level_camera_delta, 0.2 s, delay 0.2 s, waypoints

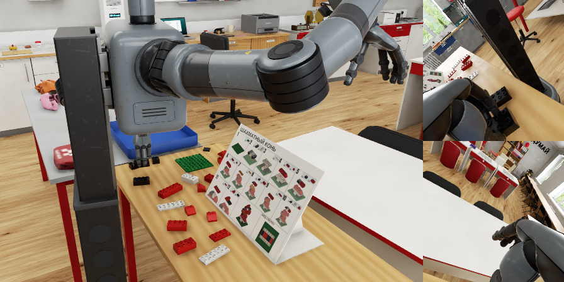R 382 226 888, 1 100 0, 95 -1 30, 96, tips 17 -13 122, 29 106 123, 6 107 125, -18 107 121. L -287 701 1378, 0 100 0, -27 0 96, 25, tips 17 -25 123, 25 -67 125, 6 -67 124, -13 -40 61. Base. Camera 760, 0 40 91, 100 0 0

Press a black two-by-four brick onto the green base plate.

R500500500500500501500 L544480518500492500485t503470490i499517495m500516494r500499497 B500500500
